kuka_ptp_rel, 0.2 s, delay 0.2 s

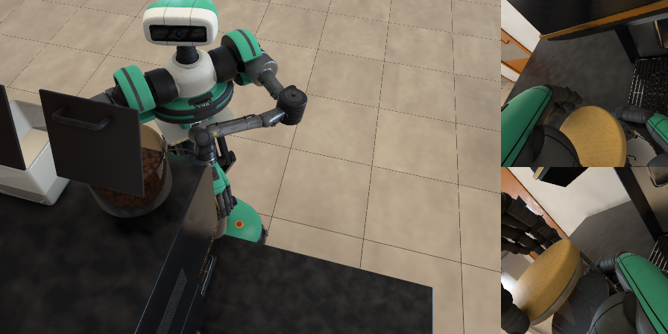R joints 65 84 -103 135 -49 -31 -162, 409 -136 153, 38 89 -26, 92 -39 1, 94, tips 8 -8 123, 19 101 125, 3 101 125, -13 101 121, -28 97 106. L joints 90 5 -82 99 55 -96 87, 413 -134 223, -2 -3 -100, -100 5 1, 96, tips 15 18 120, 21 -110 122, 4 -110 123, -13 -110 120, -27 -106 101. Torso joints 442. Camera 1039 -364 1314, -50 30 -81, 50 87 1

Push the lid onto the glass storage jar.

R: PTP_REL {A1 -1.96, A2 2.06, A3 -1.10, A4 1.34, A5 -4.29, A6 -3.93, A7 3.52}
R: GRIP(79.2)
R: SET_thumb({thumb_x 1.3, thumb_y 0.0, thumb_z 0.9})
L: PTP_REL {A1 2.67, A2 5.93, A3 0.95, A4 5.91, A5 4.00, A6 -0.71, A7 0.31}
L: SET_thumb({thumb_x 0.0, thumb_y 1.3, thumb_z -0.7})
L: SET_index({index_x 0.1, index_y -1.4, index_z -0.9})
L: SET_ring({ring_x 0.0, ring_y -1.3, ring_z -0.7})
